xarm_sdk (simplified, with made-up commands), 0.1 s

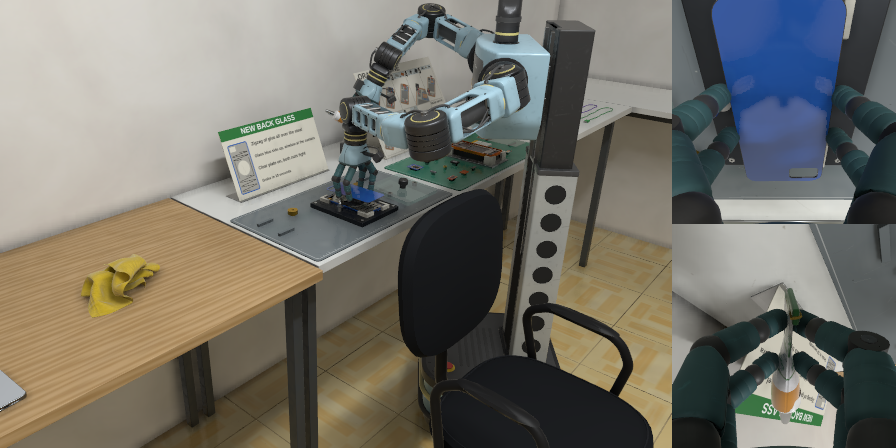R 466 -138 152, 44 16 -88, -40 92 -4, 0, tips 19 -4 129, 19 9 130, -19 13 129, -19 -11 130. L 433 185 55, 0 0 -100, 60 80 0, 69, tips 18 41 131, 19 -45 131, -19 -44 131, -19 42 131. Base. Camera 301 1733 685, 11 -90 -43, -99 -12 0
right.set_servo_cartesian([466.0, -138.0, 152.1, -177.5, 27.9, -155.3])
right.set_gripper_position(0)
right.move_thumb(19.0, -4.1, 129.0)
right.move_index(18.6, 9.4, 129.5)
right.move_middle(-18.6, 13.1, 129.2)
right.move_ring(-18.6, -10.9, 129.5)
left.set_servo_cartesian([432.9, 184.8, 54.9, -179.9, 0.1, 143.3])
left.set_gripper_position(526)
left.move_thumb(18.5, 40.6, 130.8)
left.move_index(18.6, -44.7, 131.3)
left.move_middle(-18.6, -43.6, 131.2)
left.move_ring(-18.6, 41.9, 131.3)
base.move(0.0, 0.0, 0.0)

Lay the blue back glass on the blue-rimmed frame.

right.set_servo_cartesian([466.1, -138.0, 152.2, -177.5, 27.9, -155.3])
right.move_thumb(19.3, 5.1, 124.0)
right.move_index(18.6, -7.2, 121.6)
right.move_middle(-18.6, -5.1, 120.2)
right.move_ring(-18.6, 7.2, 120.7)
left.set_servo_cartesian([434.6, 186.9, 38.4, -179.9, 0.1, 142.4])
left.set_gripper_position(413)
left.move_thumb(18.5, 32.5, 130.6)
left.move_index(18.6, -31.3, 131.2)
left.move_middle(-18.6, -31.4, 131.0)
left.move_ring(-18.6, 30.3, 131.0)
base.move(0.1, 0.1, 0.0)
